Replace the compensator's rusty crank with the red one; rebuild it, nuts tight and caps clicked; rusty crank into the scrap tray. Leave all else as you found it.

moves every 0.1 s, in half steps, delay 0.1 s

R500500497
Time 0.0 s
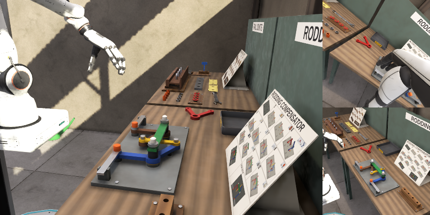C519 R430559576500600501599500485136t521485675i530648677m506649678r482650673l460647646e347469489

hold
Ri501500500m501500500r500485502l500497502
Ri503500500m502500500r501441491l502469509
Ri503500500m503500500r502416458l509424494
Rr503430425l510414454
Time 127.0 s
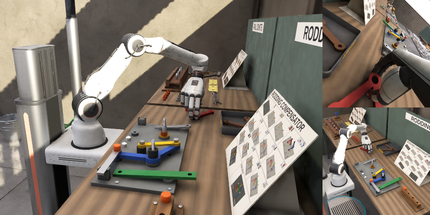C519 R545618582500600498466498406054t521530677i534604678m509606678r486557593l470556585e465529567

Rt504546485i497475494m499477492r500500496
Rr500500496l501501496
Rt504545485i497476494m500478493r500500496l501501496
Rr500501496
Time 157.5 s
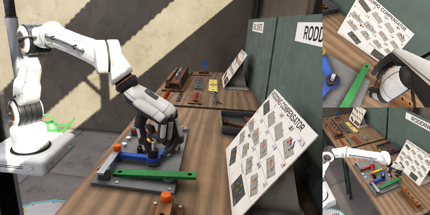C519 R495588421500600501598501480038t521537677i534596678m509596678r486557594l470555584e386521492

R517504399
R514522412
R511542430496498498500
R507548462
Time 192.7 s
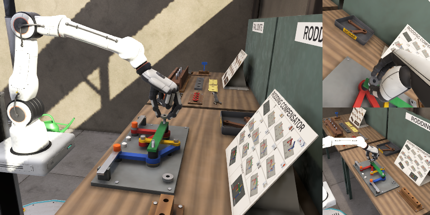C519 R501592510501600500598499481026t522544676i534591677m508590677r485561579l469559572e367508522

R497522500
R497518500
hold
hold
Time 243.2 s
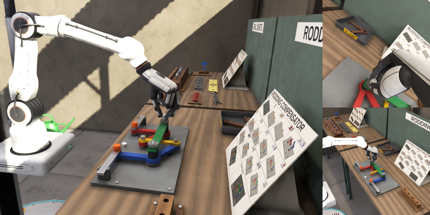C519 R501592511500600500598500481010t521551676i533583678m509582678r485560580l469560572e367508522

Rt503537485i497481493m499481491
R497504500t504537484m499481490r500501500
R497506500r500501499l500500499
R497510500r500501498
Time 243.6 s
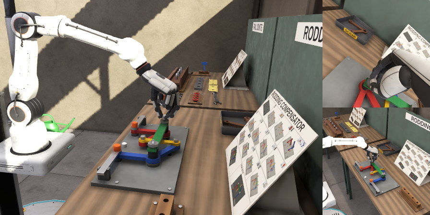C519 R501593511500600500598500481007t521552676i534582678m509581678r486561581l469559573e367508522

R499516498
R499524498
R497530500
R497534500t505537483m499483491
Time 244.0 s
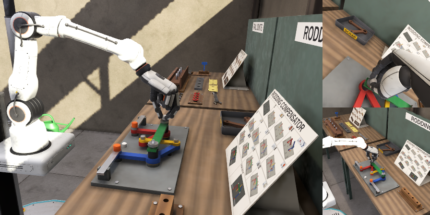C519 R501594511502600500598498481007t521552676i534581677m509580677r486561579l469559572e367508522

R497534500
hold
hold
R499520498t504531488i496486495m499486494l500501500
R499508498t503524492i497490497m499489496r499501499l500501499
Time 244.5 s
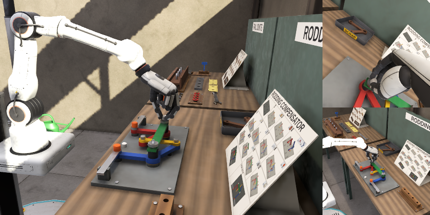C519 R501594511502600500598498481007t521552676i534581677m509580677r486561579l469559572e367508522

R497504500t502517495i498493498m500492498r499501498
R497500500t501511497i499495498m500495498r500501499
R499500498t501509498i499496499m500496498l501500500
R499498498t501507498i499497499m500496498
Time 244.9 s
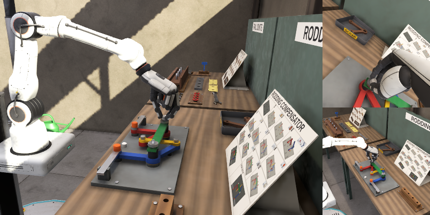C519 R501593511501600500598499481009t521551676i534582678m509581678r486562578l468560571e367509522

R497496500t501506498i499498499m500497499r500499501l501499501
R497496500t501505498i499498499m500497499r500499503l501499503
Rt500504499m500498499r500498504l501498504
Ri499498500r500499504l501499504
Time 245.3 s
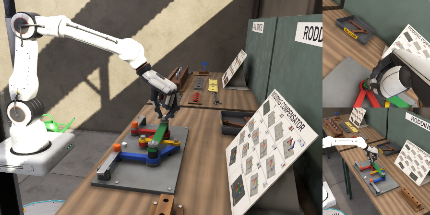C519 R501593511500600500598500481011t521550676i534583678m509582678r486561580l469559572e367508522

Rt500503500r500499504l501499503
Rr500499503l501499503
R497496500t500502499i500499499m500498499
Rt500501500i500499500m500499500r500500499l500500499
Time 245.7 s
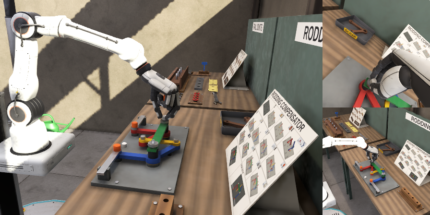C519 R501593511500600500598500481012t521550677i534583678m509582678r486559585l469557577e367508522

R499494498t500499500i500501500m500501500r500501498
Rt500499500i500501500m500501500
Rt500498500i500502500m500502500l500501499
R497498500t500497500i500503500m500503500
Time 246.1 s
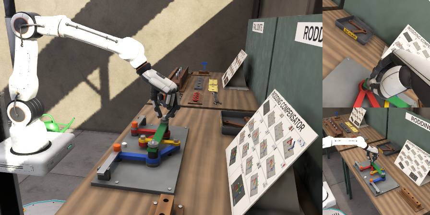C519 R501593511500600500598500481014t521549677i534585678m509584678r486560584l469557576e367508522

R497496500t500494500i500505500m500506500r500499501l500500501
R497484500t500492500i500507500m500508500r500499503l501498504
R493470498r499501505l501498505
R466468482r499501505l501499505
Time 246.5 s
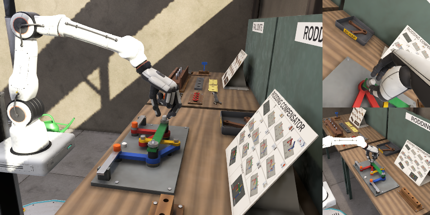C519 R501590511501600500598499481028t521542677i534591678m509591678r486559586l469557578e367508522

R435474463r500500503l501499504
R414486455r500500502l500500502
R406494451r500499502l500500502
R406500451r500499502
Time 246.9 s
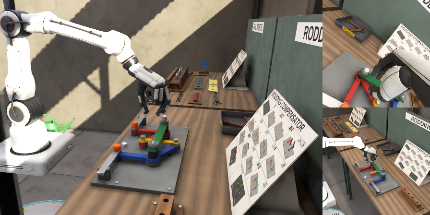C519 R484586501501600500598499481032t521540677i534593679m509593678r486559591l469556583e350507524

R406502451l501500502
R409516451r500499502
R417532455
R442560468r500499501
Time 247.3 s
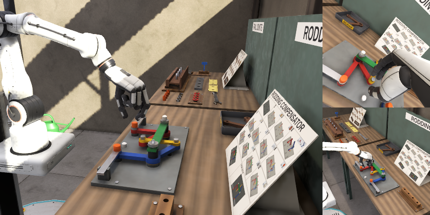C519 R465590491502600500598498481032t521540677i534593679m509593678r486558593l470556585e337508530

R467578483
R485578492
R495560497
R499542498
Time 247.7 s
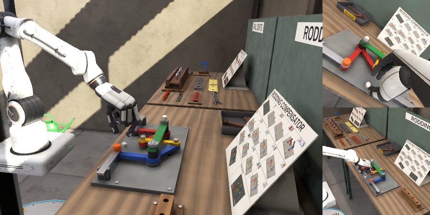C519 R461605489501600500598499482032t521540677i534593679m509593678r486557594l470556585e338508530

R500528500
R500514500
hold
hold
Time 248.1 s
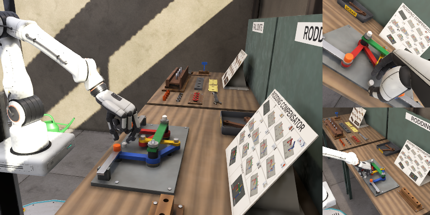C519 R461609489500600500598500481032t521540677i534593679m509593678r486557594l470556585e340508529

R499516498t501504500i500495500m500496500
R500530497500502500500t501506500i500493500m500494500
R500528497t500506500i500493500m500494500
R500514500t500506499i500493499m500494499
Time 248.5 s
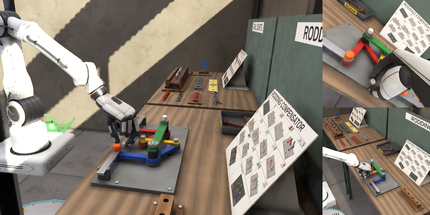C519 R461613488500600500598500481023t521544677i534588679m509588678r486557594l470556585e341508529

Rt500505499i500493499m500494499
Rt500505500i500494500m500494500
Rt500498500i499498500m500495500
Rt500501500m500500499
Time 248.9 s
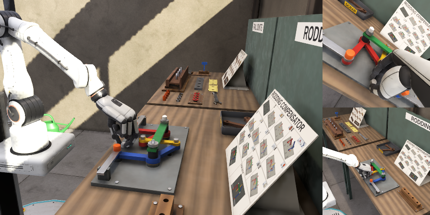C519 R461614488500600500598500481012t521548677i534581679m509582678r486557594l470556585e342508528

Rt501506498i499497499m500499498r500500498l500500498
Rt501511497m500499498r500500496l501500496
Rt501509497i499496498m500497499r500500496
R499496498i499495498m500496499r500500496l501501496
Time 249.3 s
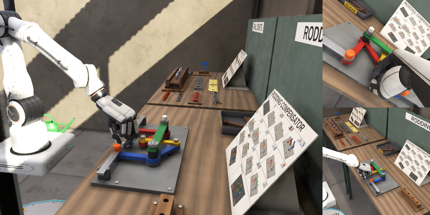C519 R461614488500600500598500481011t521549676i534581678m509582677r486557591l470556582e342508528

R499480498r500500496l501501496
R500460500t500508498r500501496
R500436500r500501496l500501497
R502420499t501509498r500501496l500501497
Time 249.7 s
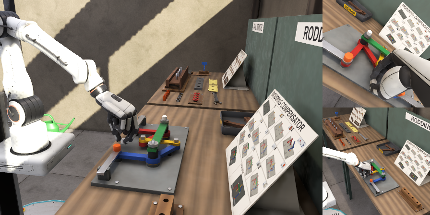C519 R461609488501600500598499481011t521549676i534581678m509582678r486558586l470557578e340508529

R508412491t501510497m500495498r500501496l500501497
R517414480t501511497i499494498r499501496l500501497
R535432457l500501497
R553456436t501511497r499502498l500501498
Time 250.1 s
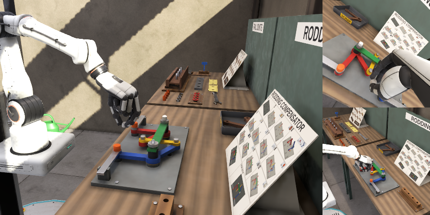C519 R464590485501600499598499480010t521549676i534580678m509582678r486559581l469558574e337508531

R566482426
R569496420
R569502418
R569504420
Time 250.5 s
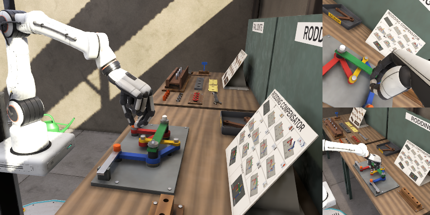C519 R478586469499600500598501481010t521550676i534580678m509582678r485560580l469559572e354507522

R558514432
R546522446
R524520469
R506512492
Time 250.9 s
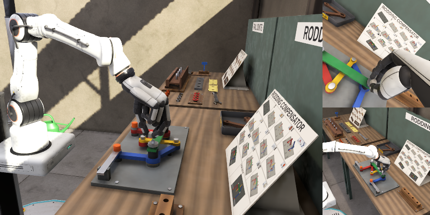C519 R490589456499600501598501481010t521550676i534580678m509582678r485560580l469559572e370510512

R498504501
hold
hold
hold
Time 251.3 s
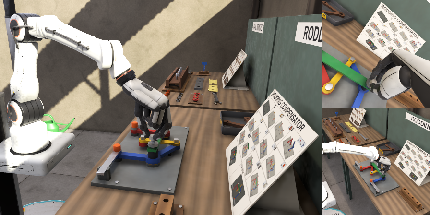C519 R490590455500600500598500481010t521550676i534580678m509582678r485560580l469559572e371510511

hold
R500498503
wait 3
R500500500
R500502500
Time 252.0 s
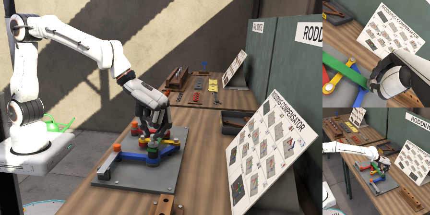C519 R490591456500600500598500481010t521550676i534580678m509582678r485560580l469559572e371510511

R500506500
R498508501
hold
hold
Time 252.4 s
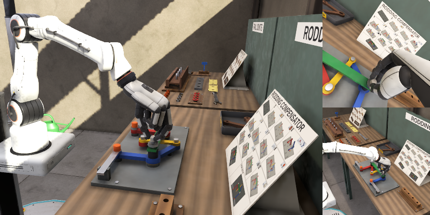C519 R490592456500600500598500481010t521550676i534580678m509582678r485560580l469559572e371510511

hold
R500500500t502520493i498490496m499490495r500501501l501500501
R500502500t504533487i496484494m499484492r500500501
R498502501t505537485i496482493m499482491r500501500
R497502500l500500499
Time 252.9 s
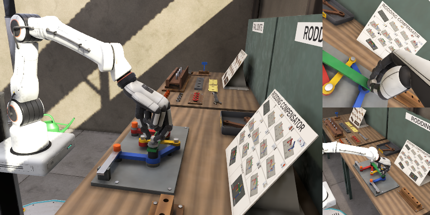C519 R491592456500600500598500481009t521550676i534580678m509581677r486560581l469559573e371510511

R497506500r500501499
R498512501
R498518501
R498526501
